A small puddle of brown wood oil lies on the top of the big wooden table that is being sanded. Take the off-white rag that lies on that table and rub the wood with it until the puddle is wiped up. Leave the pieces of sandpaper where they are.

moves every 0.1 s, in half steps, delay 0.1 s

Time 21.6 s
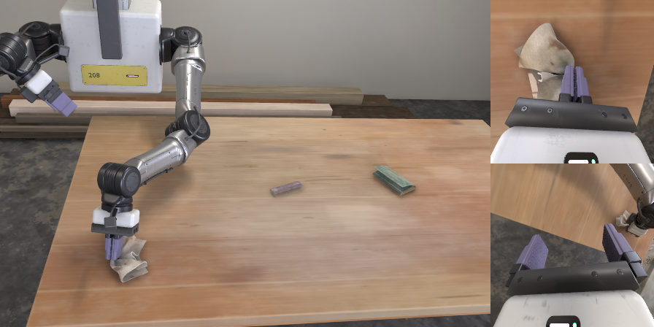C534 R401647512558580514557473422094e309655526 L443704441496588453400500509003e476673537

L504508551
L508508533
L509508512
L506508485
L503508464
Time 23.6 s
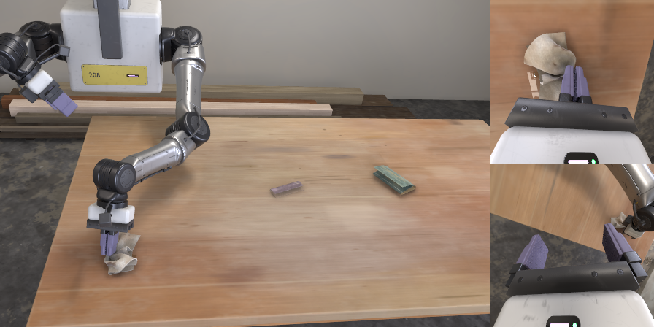C534 R401647512558580514557473422094e309655526 L439704442496589454400500509003e475675538

L481508493
L485508521
L489508542
L497508552
L503508553
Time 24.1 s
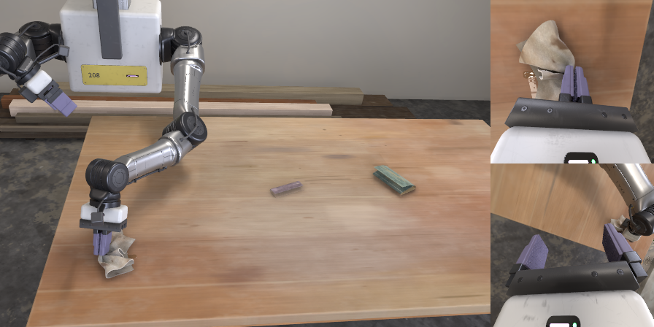C534 R401647512558580514557473422094e309655526 L435704444496588452400500509003e473675538

L507508535
L510508515
hold
hold
hold
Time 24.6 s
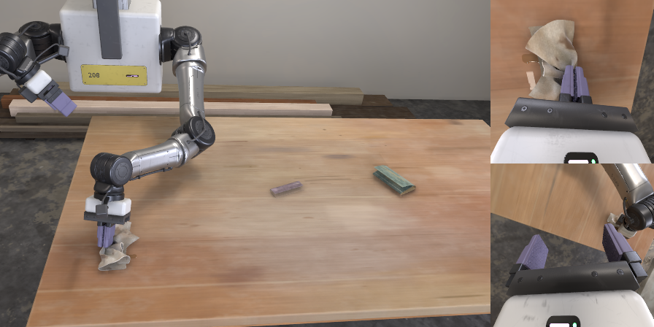C534 R400647512558580514557473422094e309655526 L436704450496588453400500509003e479680540

L511508521
L516508540
L516508556
L512510558e533536527
L505508550
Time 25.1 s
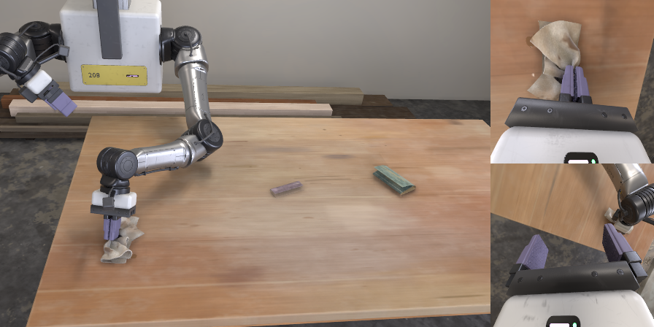C534 R401647512558580514557473422094e309655526 L438704457496588452400500509003e485683543

L503508534
L501510510
L501508487
L497508466
L497508450
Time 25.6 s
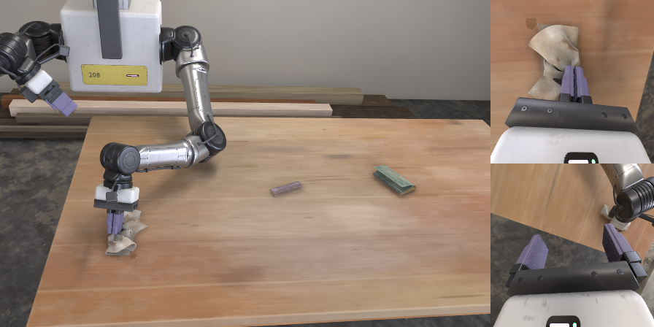C534 R401647512558580514557473422094e309655526 L438704461496588454400500509003e488686545

L496508451
L499508467
L500508493
L503508518
L504508540
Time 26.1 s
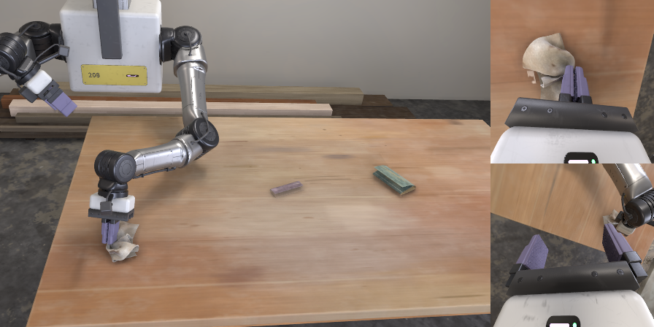C534 R401647512558580514557473422094e309655526 L438704453496588453400500509003e482682542

L503508553
L500508551
L499510537
L496508511
L494508487
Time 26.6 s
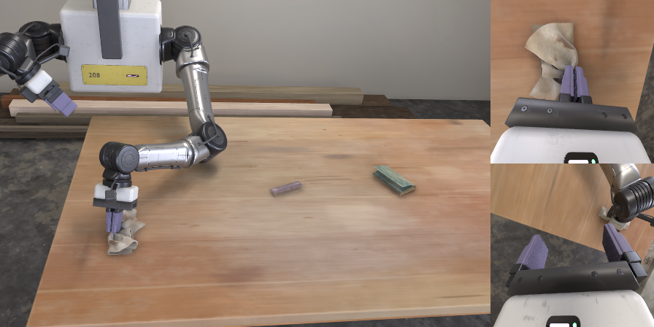C534 R401647512558580514557473422094e309655526 L438704462496588452400500509003e488687546

L490508466
L489508452
L489508452
L492508467
L496508495
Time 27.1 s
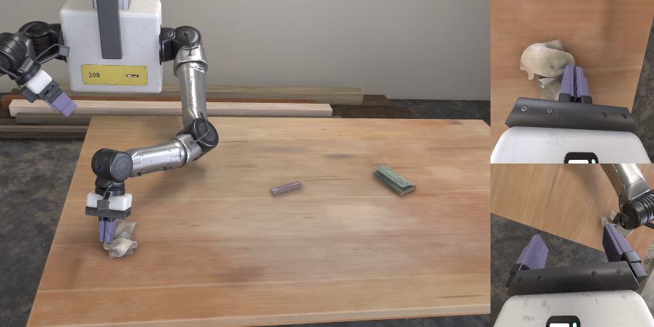C534 R401647512558580514557473422094e309655526 L435704453496589454400500509003e482682542

L498508520
L498508538
L499508553
L500508551
L499510537e511524516
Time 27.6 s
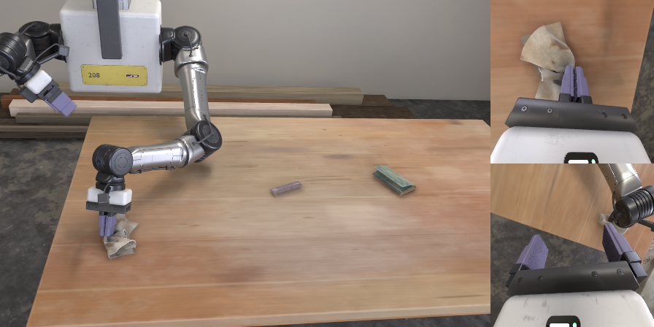C534 R401647512558580514557473422094e309655526 L434704460496588452400500509003e484685544

L497508510
L494508487
L490508466
L489508452
L488508453
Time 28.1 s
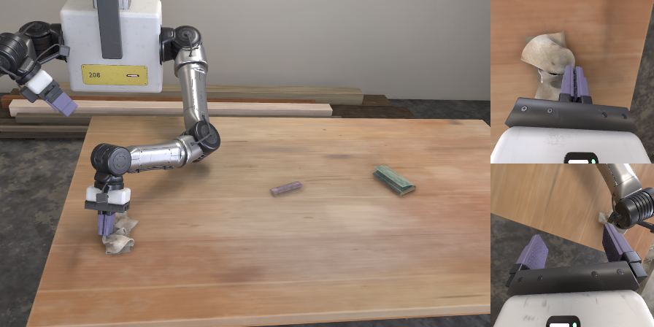C534 R401647512558580514557473422094e309655526 L433704458496588454400500509003e483685544

L492508467
L496508495
L498508520
L497508540
L499508553
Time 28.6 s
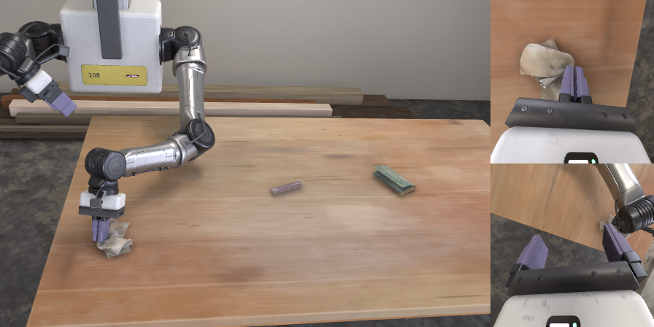C534 R401647512558580514557473422094e309655526 L431704455496588453400500509003e479682541

L501508549
L499508537
L497508510
L494508487
L491508464
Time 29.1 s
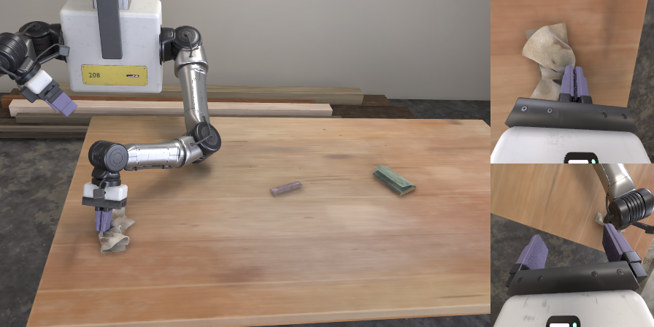C534 R401647512558580514557473422094e309655526 L431704462496588453400500509003e484686545

L489508452
L491508453
L493508465
L496508484
L499508495
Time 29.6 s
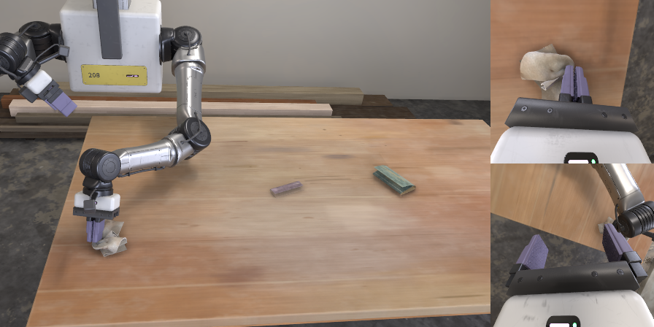C534 R401647512558580514557473422094e309655526 L428704453496588454400500509003e476681540

hold
hold
L501488498500498500500
L501462498e509470489
L504430498500496500500e512454484
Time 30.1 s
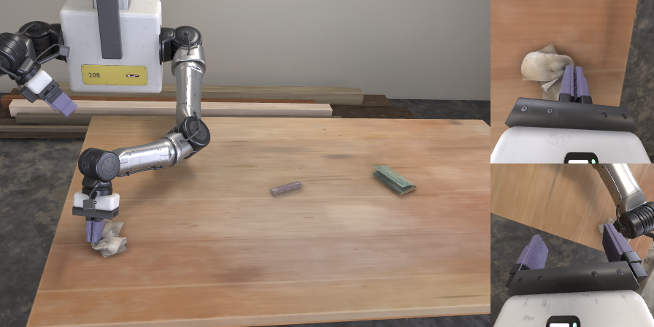C534 R401647512558580514557473422094e309655526 L428702453497588453400500508003e476680540

L516410496500494500500
L541412497502492501500
L567428498502492501500
L590458498500492500500
L604480494501494498500
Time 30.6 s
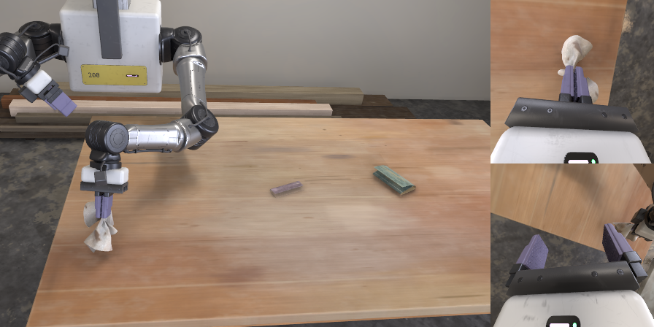C534 R400647512558580514557473422094e309655526 L438682452499588453400499502003e482669537

L608494494501494498500
L605496495500494500500
L603500496500494500500
L595500496502494501500
L575500496502494501500e531498511
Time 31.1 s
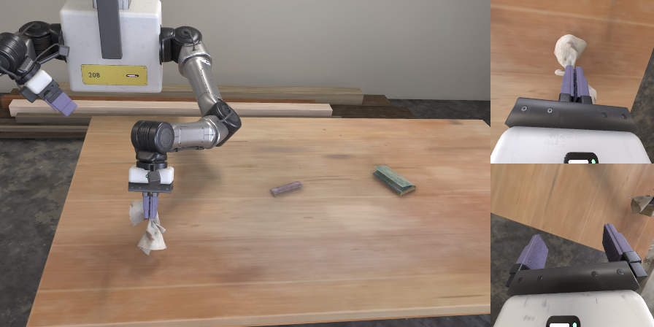C534 R401647512558580514557473422094e309655526 L466680451502589454400500496003e498667541

L549498496e516502507
L523500497
L507500500
hold
hold
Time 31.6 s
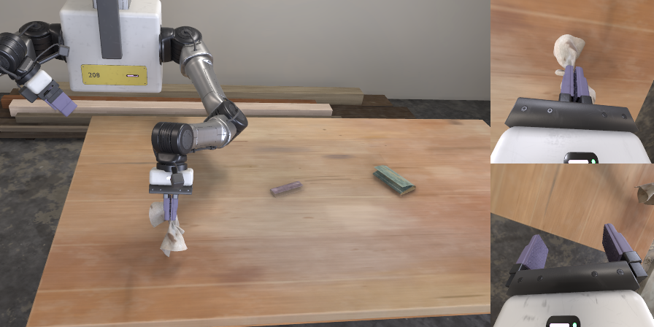C534 R401647512558580514557473422094e309655526 L475680450502589454400500494003e502667543

hold
hold
hold
hold
hold
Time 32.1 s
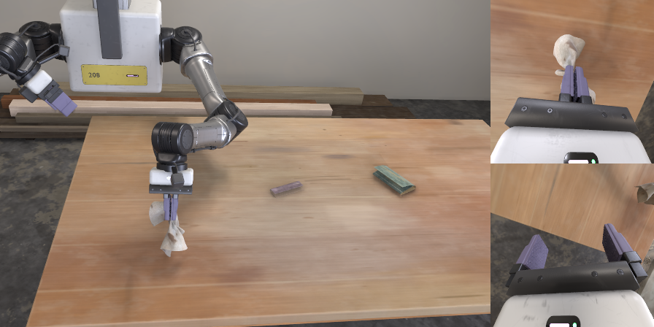C534 R401647512558580514557473422094e309655526 L475680450502589454400500494003e502667543

hold
hold
hold
hold
hold
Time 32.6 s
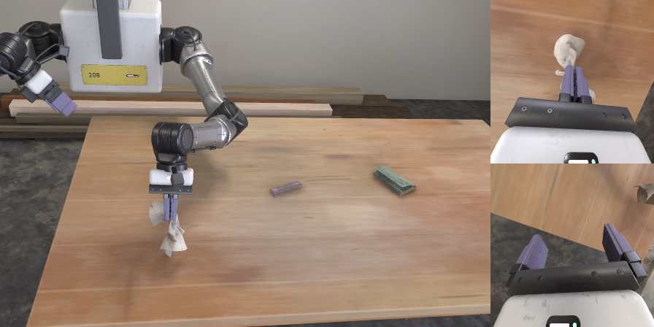C534 R401647512558580514557473422094e309655526 L475680450502589454400500494003e502667543

hold
hold
hold
L504500500
L521502503500496500500
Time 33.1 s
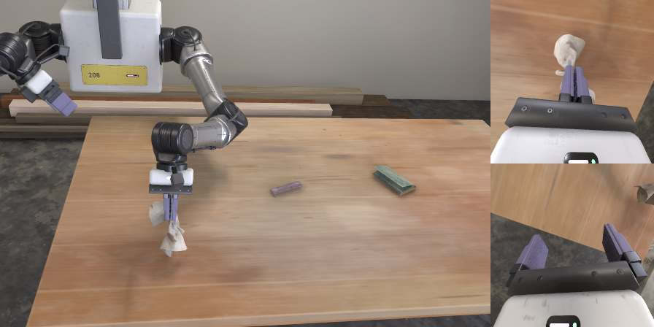C534 R401647512558580514557473422094e309655526 L475680450502589454400500494003e502667543

L543502507500492500500
L568504510500488500500
L588504513498486499500
L600504515498484499500
L602504516500482500500
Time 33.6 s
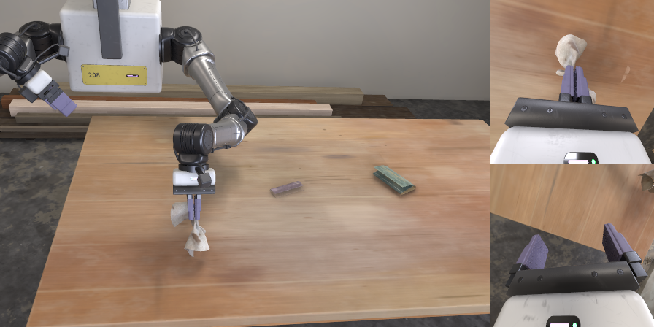C534 R401647512558580514557473422094e309655526 L491681453507589454401500485003e510668547

L605504516500482500500
L605506516500482500500
L602514516500482500500
L596524515501482498500
L579538512501486498500
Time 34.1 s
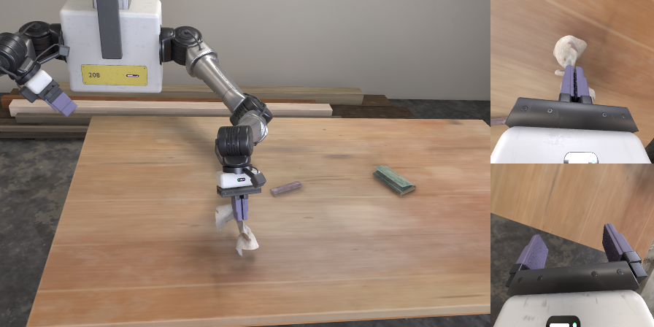C534 R401647512558580514557473422094e309655526 L518683457514589456405500469003e521667554

L555550509500490500500
L534562506e504532516
L519566504
L508558502
L503542499
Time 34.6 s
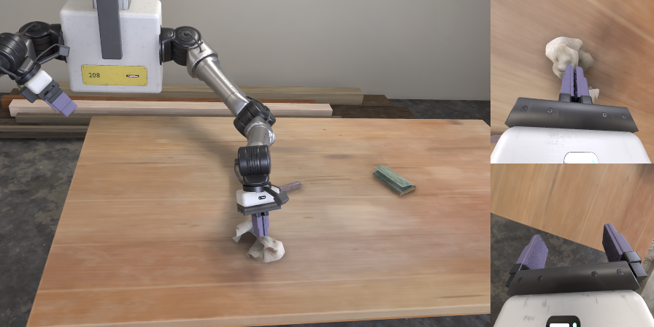C534 R401647512558580514557473422094e309655526 L530698459517589457407500464003e524673559

L501522498
L500508500
hold
hold
hold
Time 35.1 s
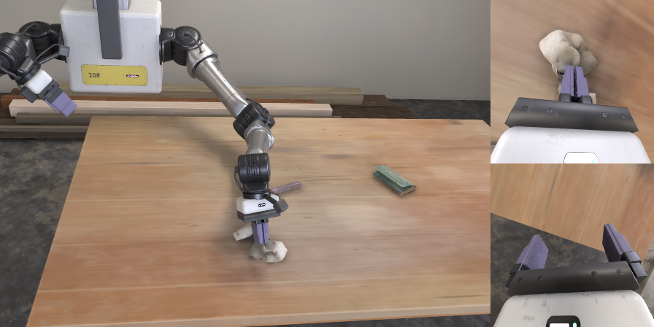C534 R401647512558580514557473422094e309655526 L530702459517589457407500464003e524675560

L498500499500500500540
L498500499500500500540
L500500500500498500540
L500500500500498500540
L500500500500500500540
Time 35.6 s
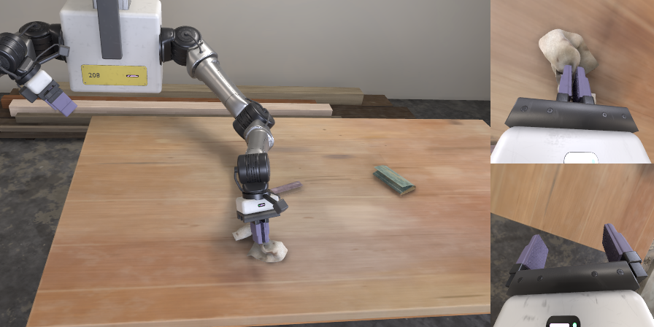C534 R401647512558580514557473422094e309655526 L530702459517589457407500463012e524675560

L500500500500500500536
hold
hold
hold
hold
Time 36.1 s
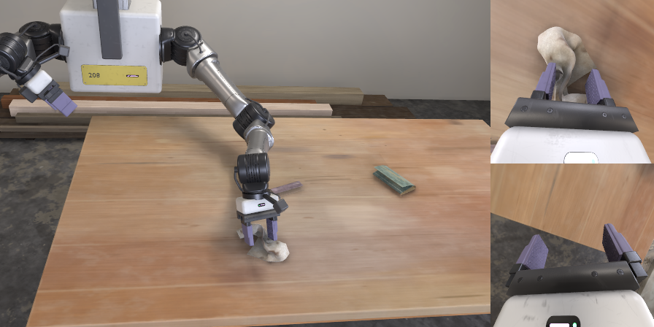C534 R401647512558580514557473422094e309655526 L530702459517589457407500463052e524675560

L499492502
L499474506
L495450513
L492430521
L489418531
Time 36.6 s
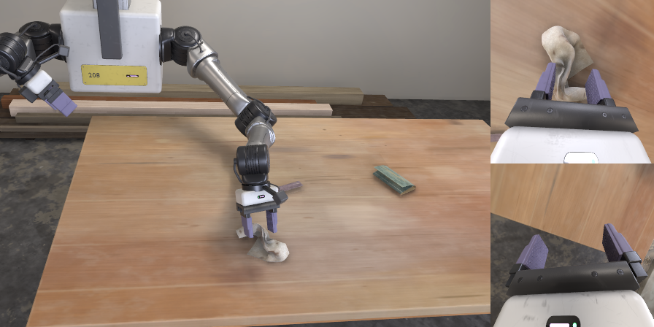C534 R401647512558580514557473422094e309655526 L529695461517589457407500463052e525673560

L485414540
L482420545
L481428547
L484442542
L488458532
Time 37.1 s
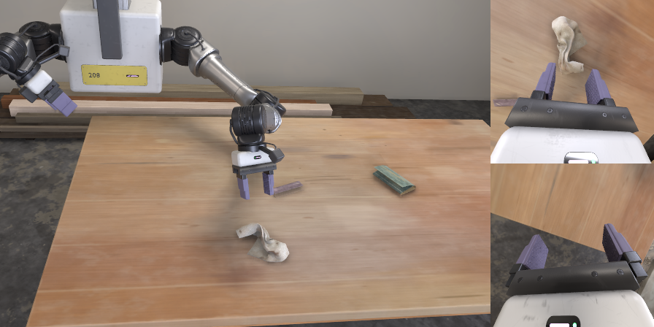C534 R401647512558580514557473422094e309655526 L525674472517589457407500463052e532668565

L493474519
L496488507
hold
hold
hold
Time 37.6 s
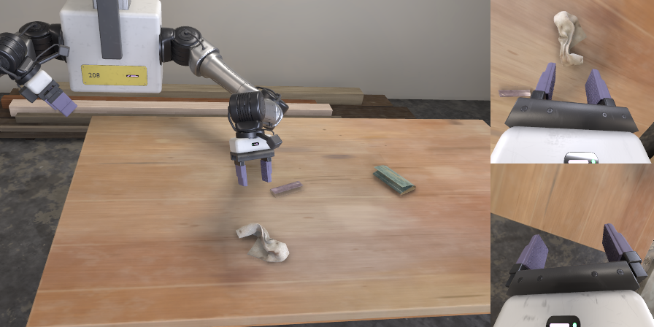C534 R401647512558580514557473422094e309655526 L523670476517589457407500463052e534666566

hold
hold
hold
hold
hold
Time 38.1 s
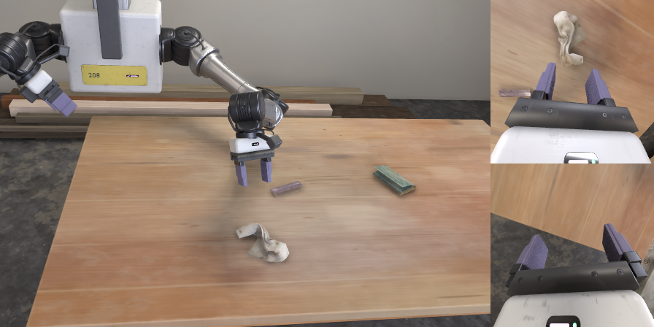C534 R401647512558580514557473422094e309655526 L523670476517589457407500463052e534666566

hold
hold
hold
hold
hold
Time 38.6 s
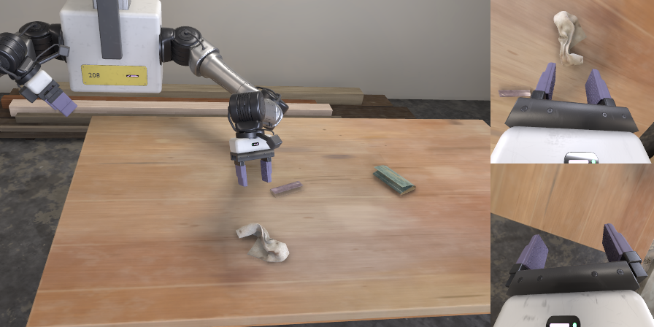C534 R401647512558580514557473422094e309655526 L523670476517589457407500463052e534666566

hold
hold
hold
hold
hold
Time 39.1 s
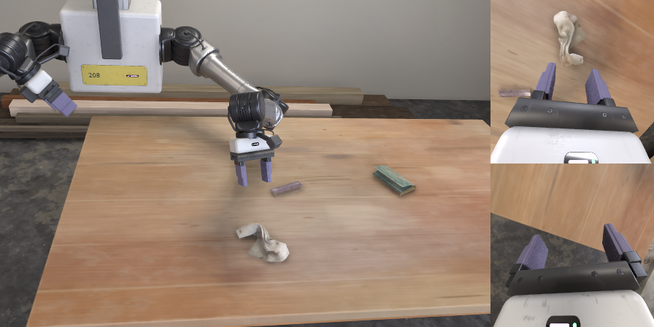C534 R401647512558580514557473422094e309655526 L523670476517589457407500463052e534666566

done
